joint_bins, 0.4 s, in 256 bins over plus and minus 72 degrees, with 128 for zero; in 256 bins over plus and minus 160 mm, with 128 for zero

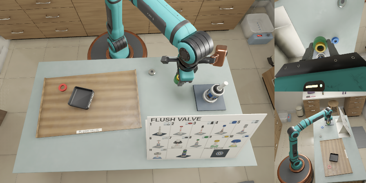R joints 3 7 82 0 91 -58, 727 -38 1055, 0 1 -100, -81 58 0, 44. Base. Camera 868 -363 1688, -31 20 -93, 61 80 -3

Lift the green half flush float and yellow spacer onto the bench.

137 121 152 129 111 127 78 128 128 128
